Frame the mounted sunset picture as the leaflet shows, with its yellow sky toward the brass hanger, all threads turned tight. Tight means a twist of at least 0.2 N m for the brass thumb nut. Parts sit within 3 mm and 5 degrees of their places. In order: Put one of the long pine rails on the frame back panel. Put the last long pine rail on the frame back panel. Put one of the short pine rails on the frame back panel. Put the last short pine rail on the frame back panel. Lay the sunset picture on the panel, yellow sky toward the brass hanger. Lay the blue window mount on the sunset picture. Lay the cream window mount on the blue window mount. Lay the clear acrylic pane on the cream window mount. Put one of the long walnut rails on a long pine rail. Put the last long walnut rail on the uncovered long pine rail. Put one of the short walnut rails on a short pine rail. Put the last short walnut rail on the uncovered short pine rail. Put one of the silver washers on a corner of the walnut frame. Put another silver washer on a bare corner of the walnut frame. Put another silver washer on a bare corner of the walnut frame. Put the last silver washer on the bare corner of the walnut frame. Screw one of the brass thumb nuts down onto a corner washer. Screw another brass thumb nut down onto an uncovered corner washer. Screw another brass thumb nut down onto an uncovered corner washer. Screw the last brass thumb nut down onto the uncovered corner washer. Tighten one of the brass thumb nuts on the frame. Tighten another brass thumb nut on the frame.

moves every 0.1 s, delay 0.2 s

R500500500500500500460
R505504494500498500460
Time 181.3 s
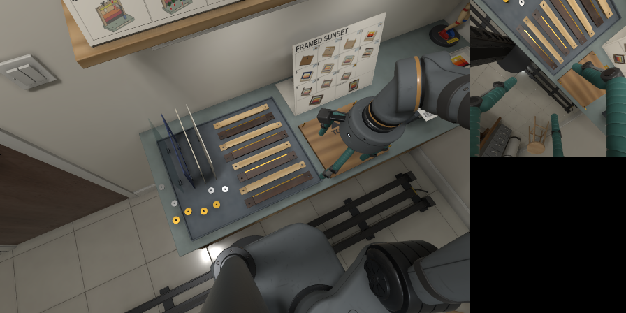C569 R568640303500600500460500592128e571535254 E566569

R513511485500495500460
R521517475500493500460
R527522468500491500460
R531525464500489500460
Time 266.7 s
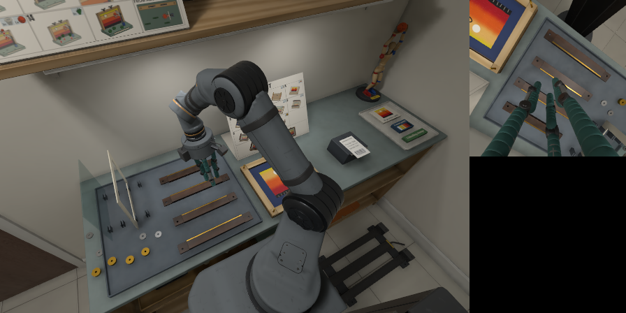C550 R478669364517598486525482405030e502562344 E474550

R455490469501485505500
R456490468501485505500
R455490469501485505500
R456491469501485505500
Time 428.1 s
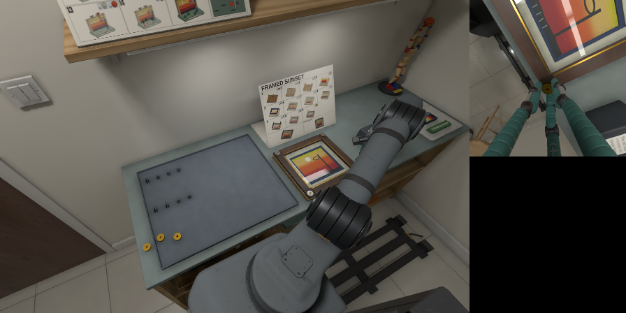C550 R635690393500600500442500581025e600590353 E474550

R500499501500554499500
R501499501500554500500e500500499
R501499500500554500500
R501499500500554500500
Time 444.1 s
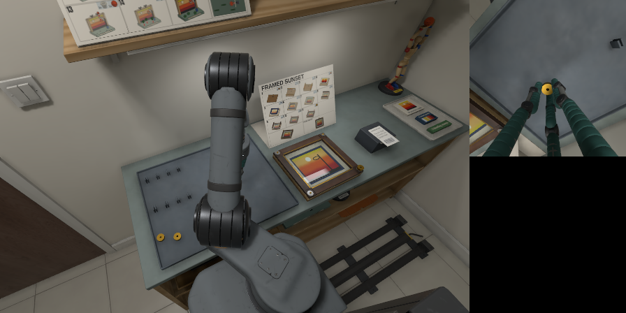C550 R503683381500600500418500443024e498558349 E474550

R541500534501467500500
R541500534501466500500
R541500534501466500500
R540499534501467500500
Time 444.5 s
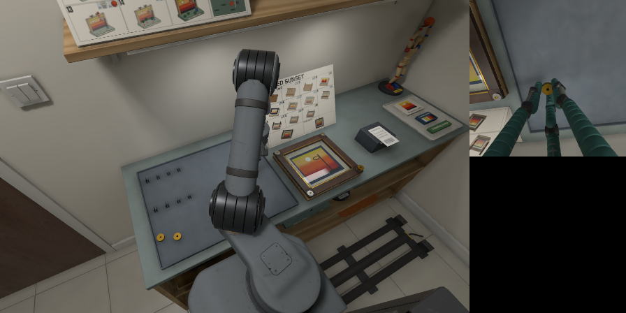C550 R521683396500600500456500410024e512562360 E474550

R540500534501467500500
R538501532501469500500
R530504525501476500500
R520507517501483500500
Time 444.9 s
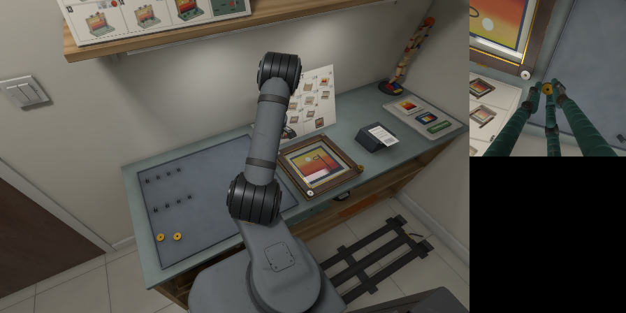C550 R539683411500600499505499400024e526568369 E474550

R509505508501491499500
R502502502
hold
hold
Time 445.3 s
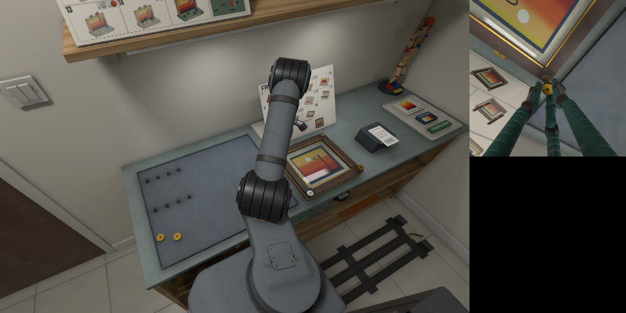C550 R546685417500600500527500404024e533574373 E474550

hold
hold
hold
hold
hold
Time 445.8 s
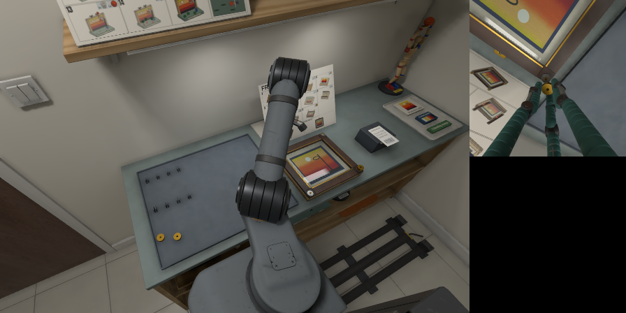C550 R546685417500600500526500404024e533574373 E474550

R507504499
R512508498
R510509499
R503507500
R500505500
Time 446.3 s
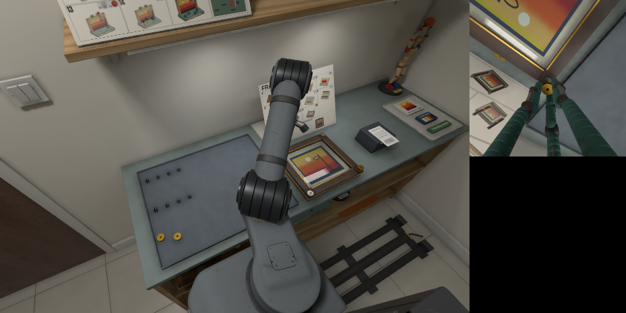C550 R549687416500600500526500404024e535575374 E474550

R499504500
hold
R500501500500503500500
R500501500500522500500e497503499
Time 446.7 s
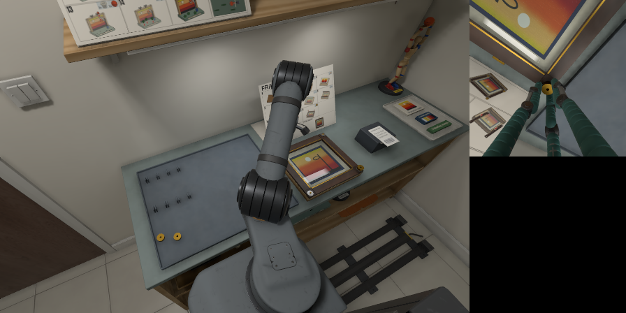C550 R550690416500600500526500403024e536576375 E474550

R500501500500542500500
R500501500500551500500
R500501500500553501500
R500501500500553500500
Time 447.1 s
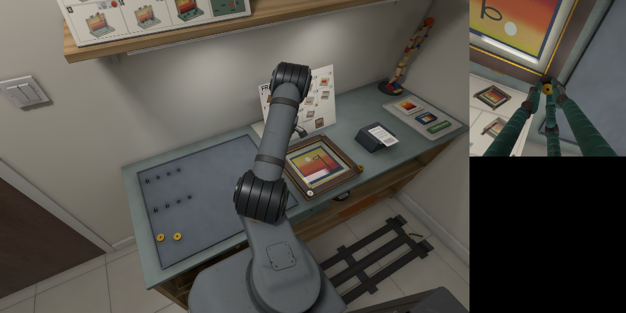C550 R550690417500600500494500400024e535577374 E474550

R500501500500553500500
R500501500500553500500
R500501500500553500500e495507497
R500501500501553500500
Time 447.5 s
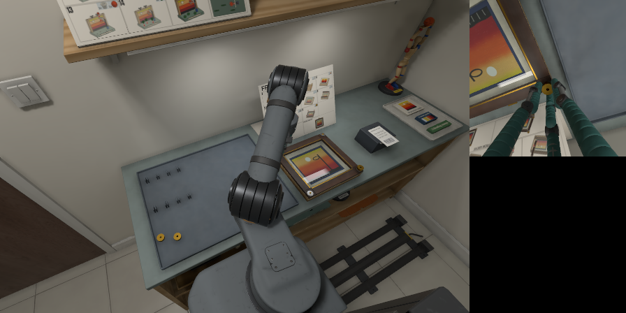C550 R550690417500600500424500435024e534579374 E474550

R500501500500552500500
R500501500500552500500
R500501500501553500500
R500501500501553500500
